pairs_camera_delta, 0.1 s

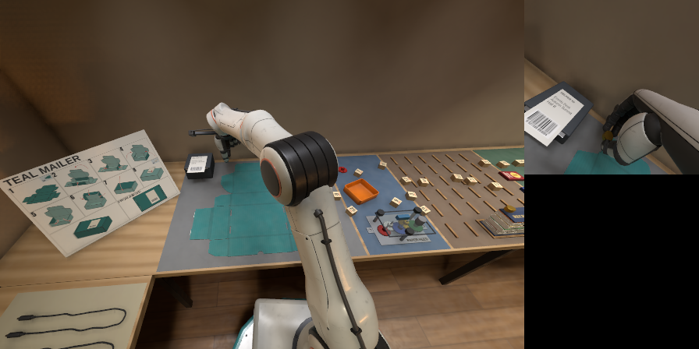R -169 -88 910, -1 72 70, -13 -69 71, 15, tips 21 46 177, 34 83 178, 9 83 177, -14 60 80, -31 59 72. Base. Camera 1433, 0 -72 -69

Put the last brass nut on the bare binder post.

position x=+31 y=+3 z=-17 rotation rx=-0.6 ry=-7.1 rz=-6.7 grip=-15 thumb thumb_x=+2 thumb_y=+11 thumb_z=-3 index index_x=-1 index_y=-6 index_z=-2 middle middle_x=+0 middle_y=-3 middle_z=-1 ring ring_x=-1 ring_y=+2 ring_z=-1 little little_x=+1 little_y=+0 little_z=+0 | base forward=+0 left=+0 turn_left=+0.0
